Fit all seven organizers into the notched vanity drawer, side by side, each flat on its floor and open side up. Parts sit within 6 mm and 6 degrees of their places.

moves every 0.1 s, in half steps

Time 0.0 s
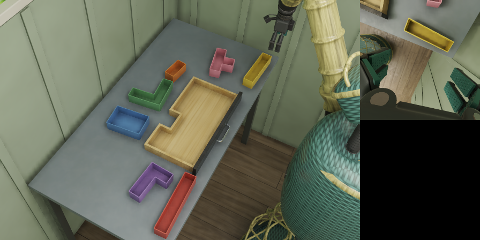C552 R613817618500600500541500591112e600677531

R499500498500500500460
R488504503500500500460
R468508512500498500460
R441520525500496500460
R414532537500494500460e453536528
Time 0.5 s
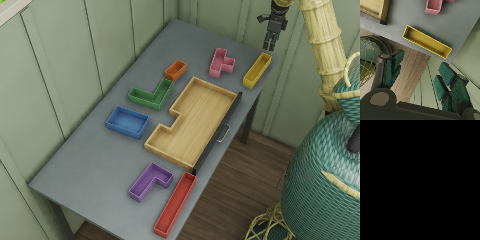C552 R604820622501600500539500592072e597680533

R396542546500494500460e442548536
R387548547500492500460e441554538
R389556547501492502500e444558541
R393562545502492504460e448562544
R400572541502494504460
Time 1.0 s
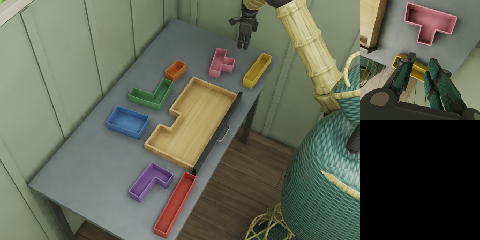C552 R575835634501600499532500595025e581695544

R411584536501494502500
R434582528503494501500
R463570515503496501500
R485548505e489530525
R494524501502498504500e498514514
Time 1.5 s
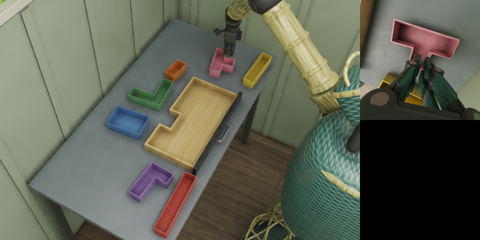C552 R563853640501600500528500596008e572711554

R498510501
hold
hold
hold
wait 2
R501498497
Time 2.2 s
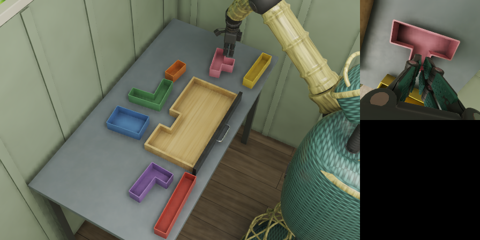C552 R563854640500600500528500596008e572711555

hold
hold
hold
R499514498
R499530498
R499544498499500498500
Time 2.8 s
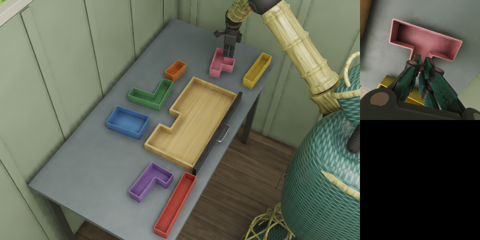C552 R563857639500600500528500596008e572713557

R498548501
R500546500
R501536497
R501524497
R499514498e495510503
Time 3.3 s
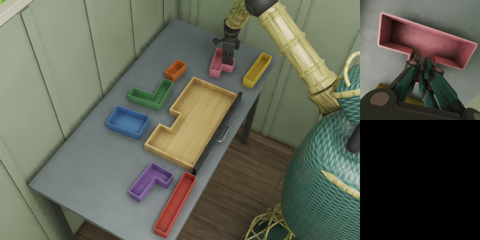C552 R563868640501600500528500596008e571719562

hold
hold
hold
hold
R499500498500498500524
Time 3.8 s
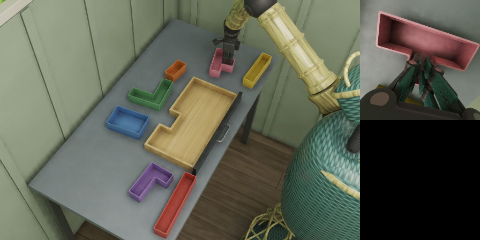C552 R563869639501600500528500596008e570720562

hold
hold
hold
R500496500
R500484500
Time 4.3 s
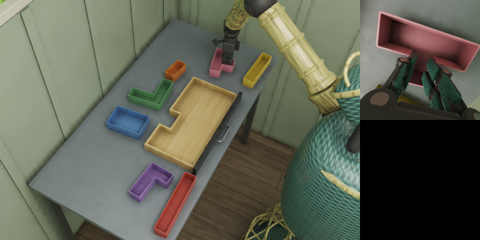C552 R563869639501600500527500596028e570720562

R500470500
R501452497
R501440497
R499444498e503470472
R500454500e498478477
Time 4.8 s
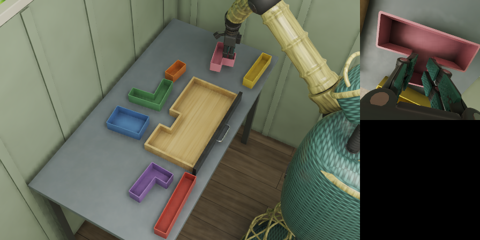C552 R563857639501600500527500596028e572713557

R500472500
R500484500
hold
hold
hold
